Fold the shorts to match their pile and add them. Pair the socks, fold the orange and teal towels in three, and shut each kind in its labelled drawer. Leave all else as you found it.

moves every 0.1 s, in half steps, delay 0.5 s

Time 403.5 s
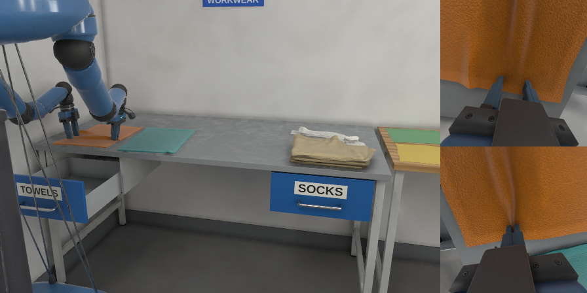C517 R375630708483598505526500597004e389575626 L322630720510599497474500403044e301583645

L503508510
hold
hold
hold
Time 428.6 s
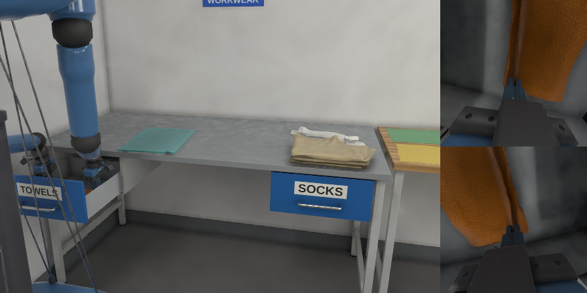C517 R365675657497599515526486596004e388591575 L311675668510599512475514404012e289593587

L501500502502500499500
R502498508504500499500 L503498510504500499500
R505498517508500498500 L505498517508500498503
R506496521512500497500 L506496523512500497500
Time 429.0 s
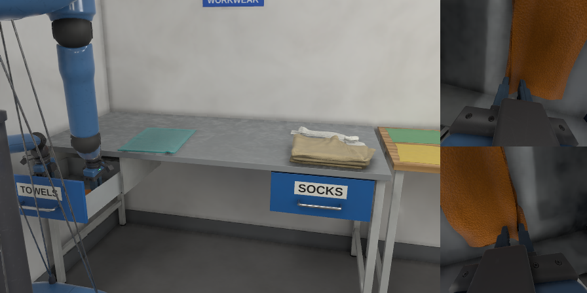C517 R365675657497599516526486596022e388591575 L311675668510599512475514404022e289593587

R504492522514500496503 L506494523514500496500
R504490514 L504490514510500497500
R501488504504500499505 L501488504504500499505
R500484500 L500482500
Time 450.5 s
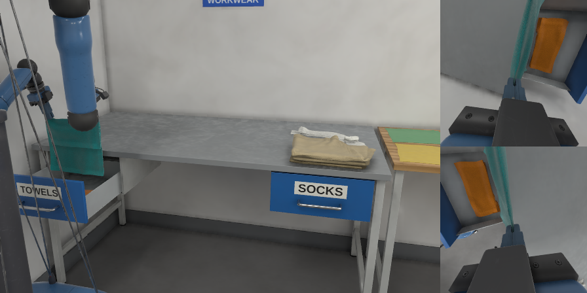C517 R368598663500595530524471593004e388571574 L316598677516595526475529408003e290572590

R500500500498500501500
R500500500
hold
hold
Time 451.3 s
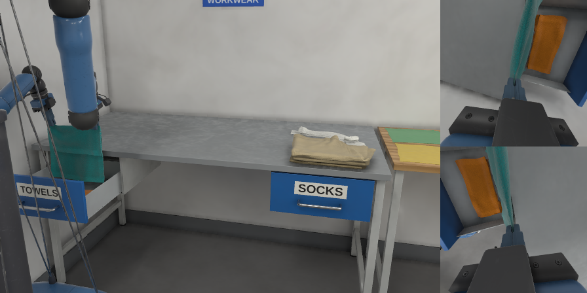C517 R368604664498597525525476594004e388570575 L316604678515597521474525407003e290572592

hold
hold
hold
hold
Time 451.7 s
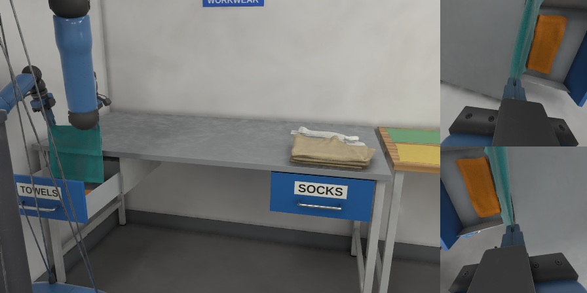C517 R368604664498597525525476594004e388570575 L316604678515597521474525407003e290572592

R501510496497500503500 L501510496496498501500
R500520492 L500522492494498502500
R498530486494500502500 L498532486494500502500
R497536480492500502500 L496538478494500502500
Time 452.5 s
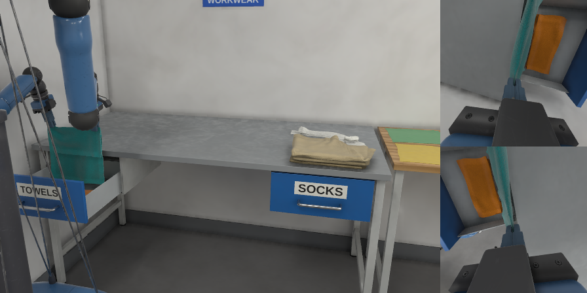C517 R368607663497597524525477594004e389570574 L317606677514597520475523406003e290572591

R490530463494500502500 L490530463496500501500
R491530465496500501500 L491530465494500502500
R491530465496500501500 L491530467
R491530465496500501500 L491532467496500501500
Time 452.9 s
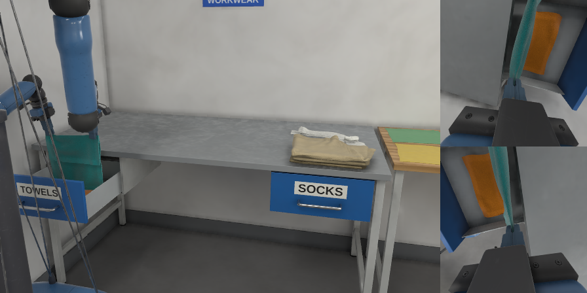C517 R367614658496598520525482595004e390571570 L315614672513598516475519405003e289572586

R491532465494500502500 L491532465496500501500
R491532467 L491530465496500501500
R491530467496500501500 L491530467496500501500
R489530468496500501500 L491532467497500503500
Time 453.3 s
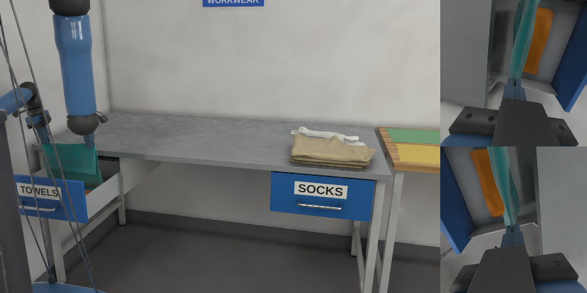C517 R365620651495598517525484595004e391572564 L314620665513598513475516405003e287572579

R491532467495500503500 L491532465495500503500
R491532465 L491530467
R491530465496500501500 L491532467496500501500
R491530467496500501500 L491532467496500501500
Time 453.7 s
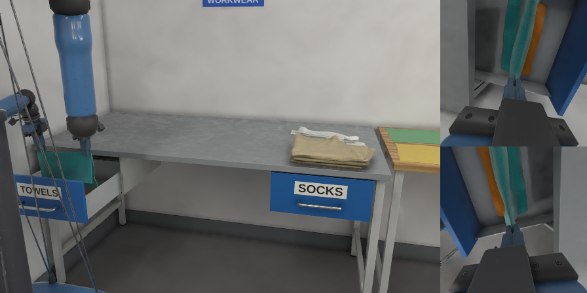C517 R363628642495599514526487596004e392572559 L311628656512599510475513404003e286571572

R491532467496500501500 L491532467496500501500
R491532467496500501500 L490530470496500501500
R493524475496500501500 L491524475496500501500
R496516485496500501500 L495516483
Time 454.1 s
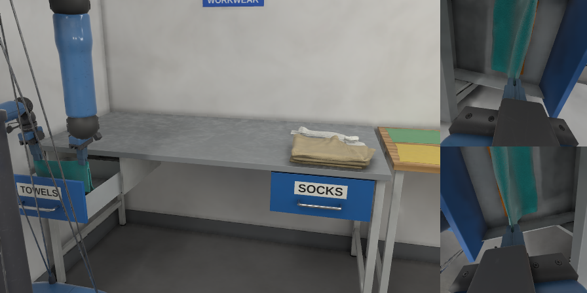C517 R361635635493599512526490596004e394572554 L309635649511599508475510404003e285570567

R498508492 L498508492498500501500
hold
L500500500
hold
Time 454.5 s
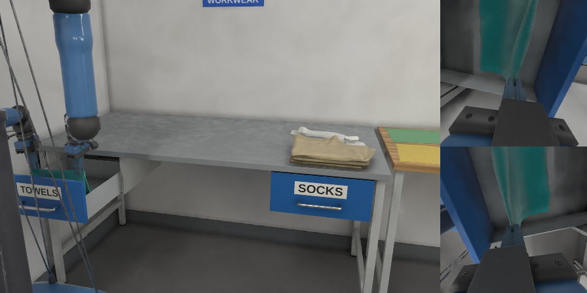C517 R359643628493599509526493596004e396572550 L307643642510599505475508404003e284569562

hold
hold
hold
hold
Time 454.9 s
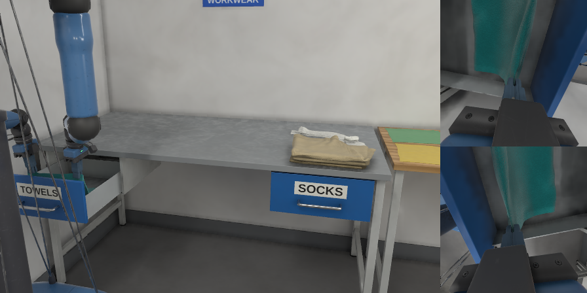C517 R358645625493599508526494596004e396572550 L307645639510599504475507404003e283569561

hold
hold
hold
hold
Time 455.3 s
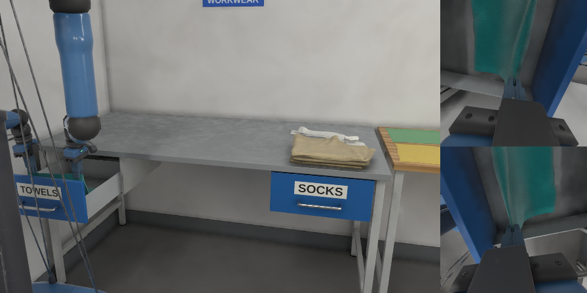C517 R358645625493599508526494596004e396572550 L307645639510599504475507404003e283569561

hold
hold
hold
hold
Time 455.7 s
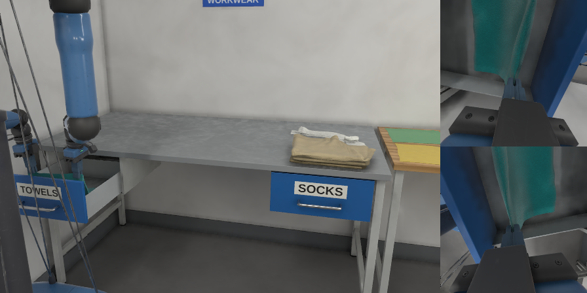C517 R358645626493599508526494596004e396572550 L307645639510599504475507404003e283569561

hold
hold
R503502510 L502502508
R506504521 L507504519
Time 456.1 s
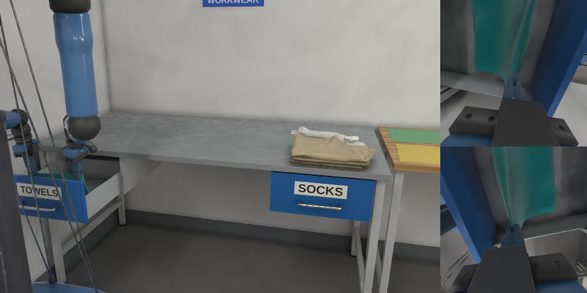C517 R358645626493599508526494596004e396572550 L307645639510599504475507404003e283569561

R508508531499500498500 L510508530
R510512539 L509512535501500502500
R512516538501500498500 L510516537
R510518537 L509518533502500501500
R509522535501500498500 L508522531
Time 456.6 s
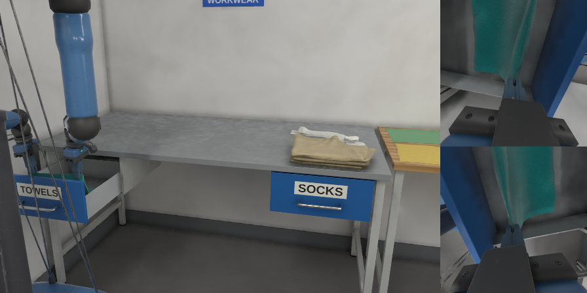C517 R358645626493599508526494596004e396572551 L307645640510599504475507403003e283569562

R511526532503500497500 L508526529502500499500
R510530530504500499500 L508530529504500499500
R508532529504500499500 L508532529504500499500
R508532529504500499500 L508532529504500499500
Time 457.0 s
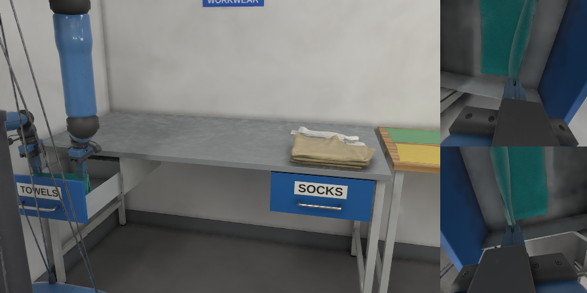C517 R361648634494599509526493596004e393572557 L309648647509599505475507404003e285571569

R508532531504500499500 L507532527504500499500
R508530531504502499500 L508530529504500499500
R508528531506500498500 L508530531506500498500
R508528531508500498500 L508530531506500498500
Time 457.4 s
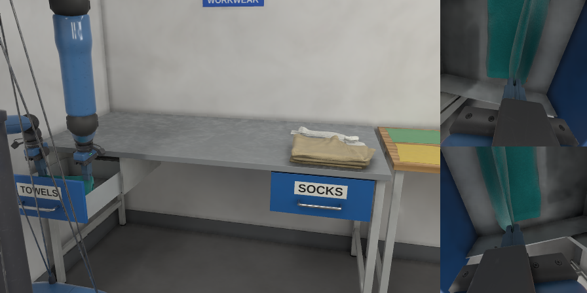C517 R363654642496599511525491596004e391572563 L311654654509599507475509404003e287572576

R508530531508500498500 L508528531506500498500
R509528533506500498500 L509528533508500498500
R508526531506500498500 L508528531508500498500
R507522525506500498500 L507522525506500498500
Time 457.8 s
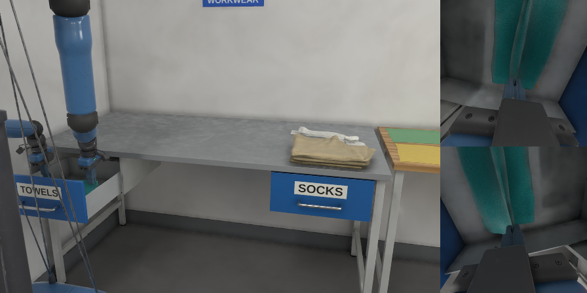C517 R364661648496599514526488596004e389571570 L313661661510599510475512404003e288572583

R505514517506500498500 L505514517
R502506508 L504506507502500499500
hold
L499500498502500499500
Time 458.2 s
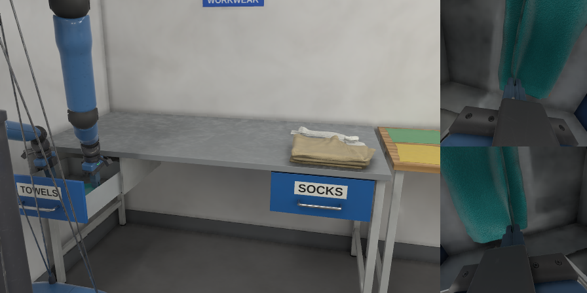C517 R366668655498598518525483595004e387569579 L315668668511598515475517405003e290572591

hold
R500500500502500499510 L500500500500500500510
R500500500502500499507 L500502500500500500507
R501500502500500500518 L498502501502500499518
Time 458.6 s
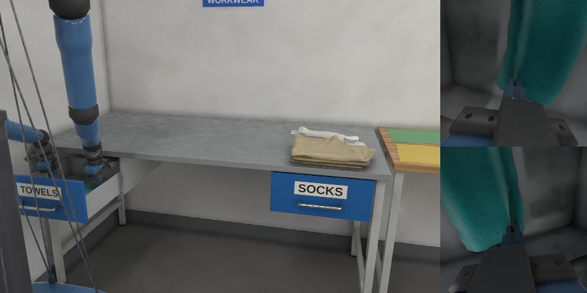C517 R367671659498598521525480595004e386568584 L316671672512598517475520405003e292571596

R501500502
hold
R500500500502500499500
R500500500
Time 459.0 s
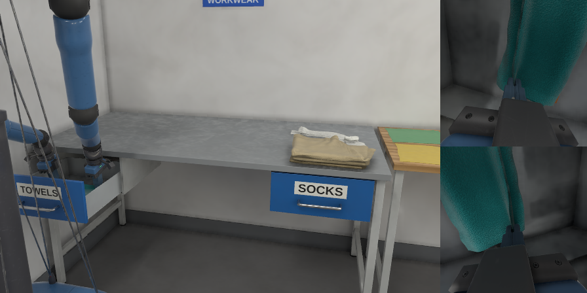C517 R367671659499598522525479595004e386568584 L316671672512598518475520405003e292571596

hold
L501500502
R501500504504500499500 L502500506504500501500
R502500508508500498500 L502498508510500499500
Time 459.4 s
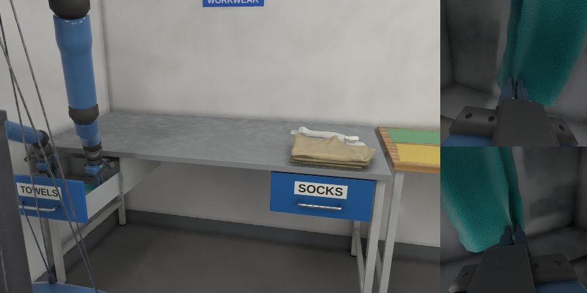C517 R367672660498598522525479595011e386568584 L316672672513597518475521405014e292571596

R503498510514500496500 L503498510514502496500
R504498514517500495500 L504498515515502496500
R506498515517500495500 L505498517517500495500
R506498515517500495500 L504498515517500495500
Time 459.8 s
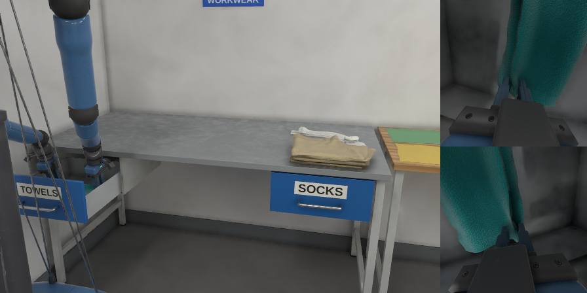C517 R367672660499597522525479594022e386568584 L316672672513597518475521405021e292571596

R503498512514500496500 L503498512514500496500
R500496506508500498503 L502496508510500497503
R499486498 L500486500
R497474490500500500504 L497474490500500500504
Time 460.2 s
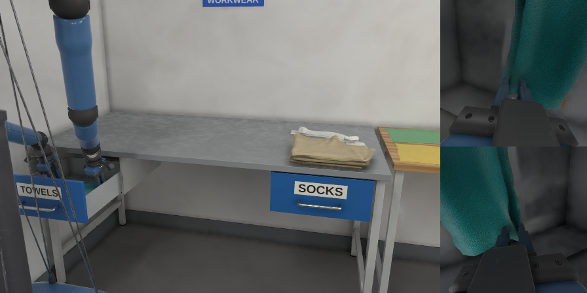C517 R368671662501595531524469592022e386568582 L316671675514595527475530408021e291572594

R495460481496500501500 L495460481496500501500
R493450475494500502500 L494450477492500502500
R492448471490500503500 L493448473490500503500
R493452473488500503500 L492452471490500503500
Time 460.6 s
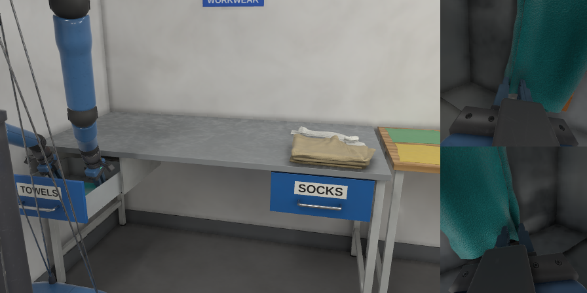C517 R369671664503591540523460589022e386569580 L317671677517591537476540412021e291572592

R494462479492500502500 L494462477492500502500
R495476483494500502500 L496474485494500502500
R498488492 L498488492
L499498498498500501500
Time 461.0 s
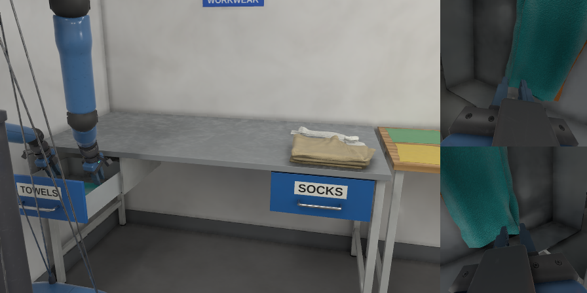C517 R368664662503592539524461589026e388571571 L316664674517592536476539411025e289572584

L500500500
R500500500
R499496498 L500496500
R499484496 L498480492
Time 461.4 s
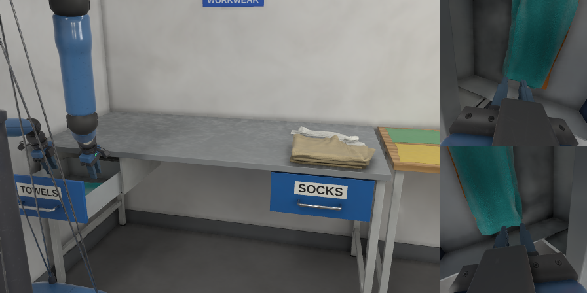C517 R366654656501595533524468592026e390572565 L315654668515594529475532409025e287572578

R500470492 L493460481498498501495
R499454488502502499500 L489444468496498501500
R500442484502502499503 L486436456497500503491
R502440485 L484442446497500503500
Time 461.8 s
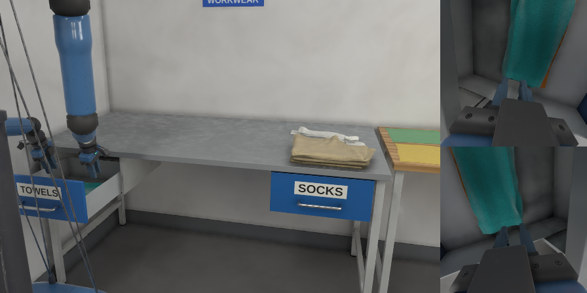C517 R366654655501595532524469592026e390572565 L314654668515595528475531408025e287572578

R505442486501500498500 L482454441495498503496
R511444487503500497500 L478464433
R519446487503500497504 L476470426497500503497
R528448487 L475478420497500503500
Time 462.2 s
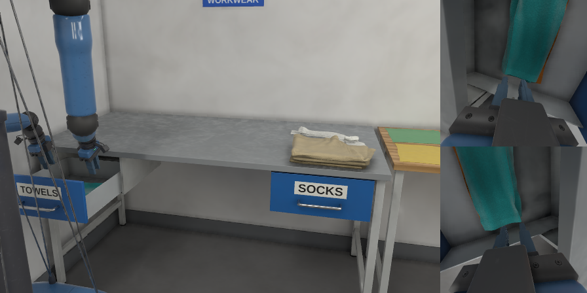C517 R366647654501595533525468591026e391572562 L313646664514595527476530408025e286571573

R533448485501502498500 L475484420497500503500
R540448485503502497500 L478492423496500501500
R548448485503500497500 L481500426
R558450485503500497500 L481504428498500501500
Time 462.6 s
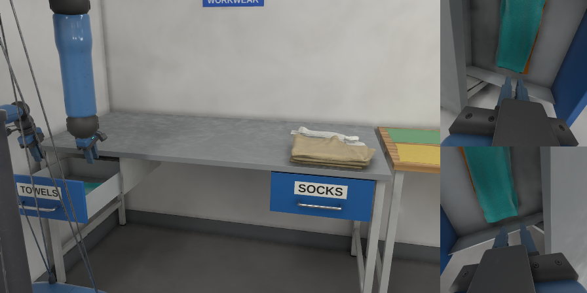C517 R367636651502594534525467591028e394572556 L310636653512596525476527407012e282569560

R566450483503502497500 L482504432498500501497
R571454479 L485504442498500501500
R572458481503500495500 L487510452
R574464481 L489522459
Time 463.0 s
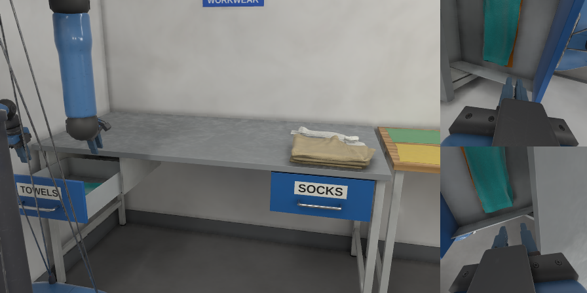C517 R375622647504593536525464590030e395572550 L304631634510597522475524406009e279562544

R575468480501502496500 L491534465
R575472480501502496500 L494546479502500499500
R570476484503502495500 L498554492504500499500
R556482485 L500552500504500499500
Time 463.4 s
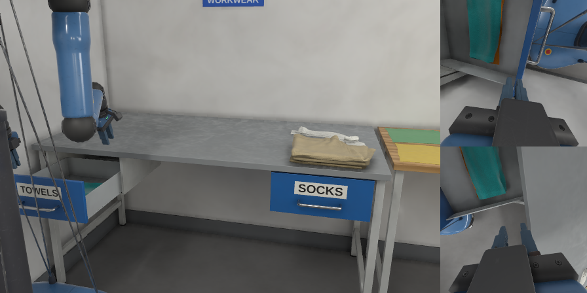C517 R389611643506592538525462589030e395571543 L300632619510597521475523406008e276554531

R537490490501502498500 L501540504504500499500
R517496495 L501522504
R506498498
R500500500499500498500
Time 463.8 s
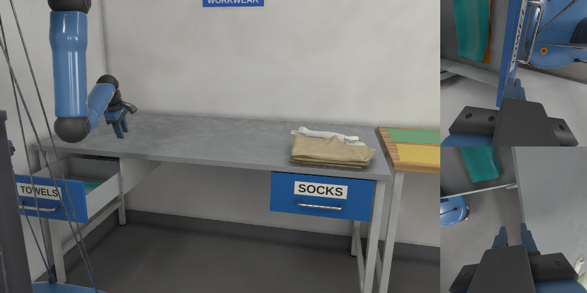C517 R405604639508591540524460588030e391570539 L298639612510597522475523406002e276551527

hold
R500500500
L499500502
L502502514504500499500
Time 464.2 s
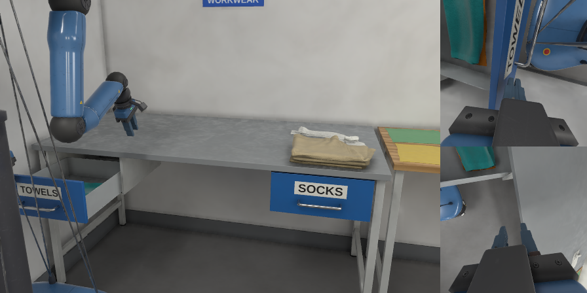C517 R414601636510591541524458587030e388570538 L298648612510597524475526407002e276553529

L507502527508500500500
L511502541512500499500
L514502554515500496500
L517502566517500495500
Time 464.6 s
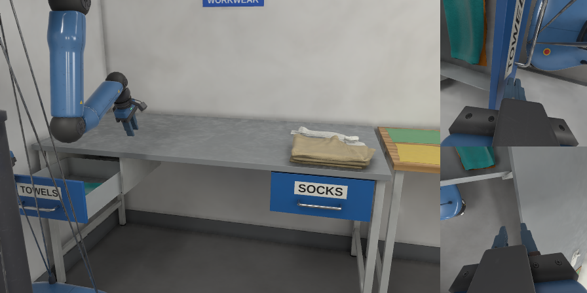C517 R414601636511591541524458588030e388570538 L298648612510597524475526407002e276553530

L518502568517500495500
L518502568517502495500
L517504566517502495500
L517504564517500495500
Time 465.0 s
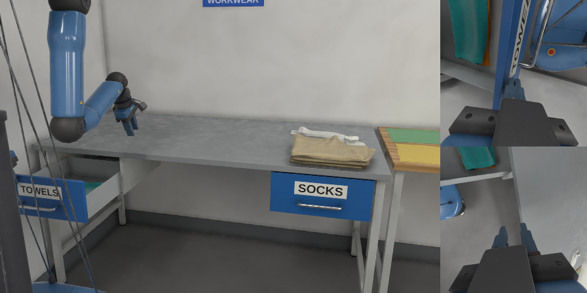C517 R414601636511591541524458588030e388570538 L299648616511595529476530408001e275554532

L517504564515500496500
L517504564515500496500
L517506564515500496500
L517506564515502496500
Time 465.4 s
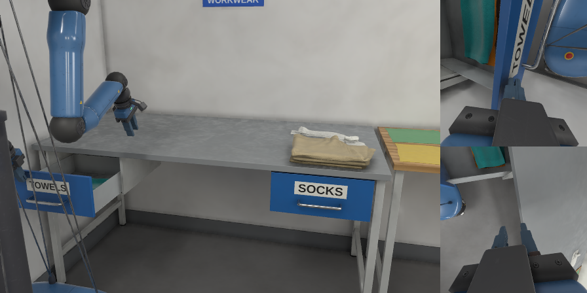C517 R414601636511591541524458588030e388570538 L302649629514591540477542412002e277558537

L517506564515502494500
L517506564513500495500
L516506562514500496500
L516506562514500496500
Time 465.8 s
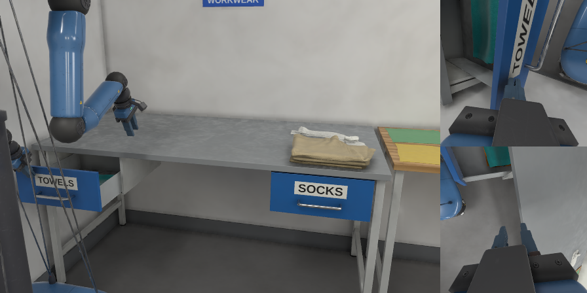C517 R414601636511591541524458587030e388570538 L305649641516585550478553418002e278562544

L516506562514500496500
L516506562512500497500
L516506562512502497500
L516506562512502497500
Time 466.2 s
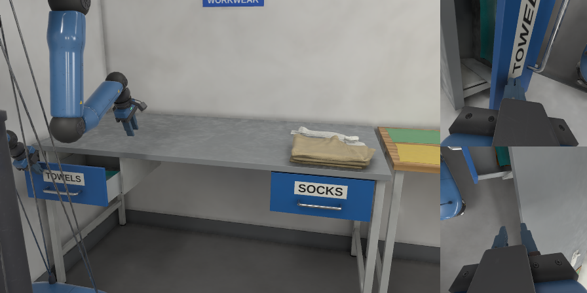C517 R414601636511591541524458587030e388570538 L309650653519579559480562424002e280566551

L515506558510500497500
L513506548508500498500
L509506535506500498500
L506506521
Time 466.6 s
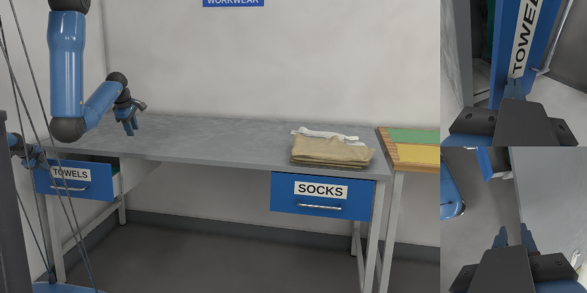C517 R414601636511591541524458587030e388570538 L312650665521571567482570431002e282569559

hold
hold
hold
L504506507
